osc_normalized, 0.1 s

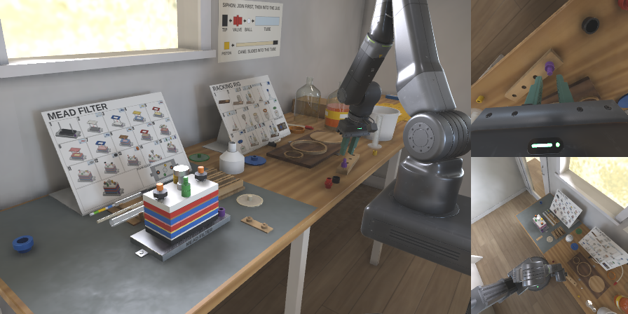R 371 -243 82, 20 -11 -97, 51 86 0, 24. Base. Camera -84 972 522, 58 -73 -36, -78 -63 3

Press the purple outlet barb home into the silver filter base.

[0.001, 0.001, -0.043, 0.000, 0.000, 0.000, 0.56, 0.000, 0.000, 0.000]
